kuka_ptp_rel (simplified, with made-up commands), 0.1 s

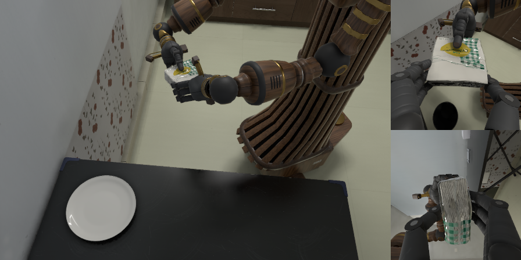R joints 23 2 39 94 -89 64, 539 -26 894, 6 100 3, -3 3 -100, 37, tips 0 -28 145, 23 26 146, 0 27 147, -23 27 147. L joints 10 -2 86 48 -89 10, 530 48 905, 9 -76 -64, -99 -12 0, 97, tips 0 60 144, 23 -54 146, 0 -55 146, -23 -51 146. Torso joints 881. Camera 807 750 1713, -22 -53 -82, -93 37 1

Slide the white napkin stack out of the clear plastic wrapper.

R: PTP_REL {A1 0.24, A2 0.15, A3 -0.19, A4 -0.33, A5 -0.38, A6 -0.13}
R: GRIP(35.4)
L: PTP_REL {A1 -0.03, A2 0.00, A3 0.06, A4 0.00, A5 -0.01, A6 0.01}
L: GRIP(82.4)
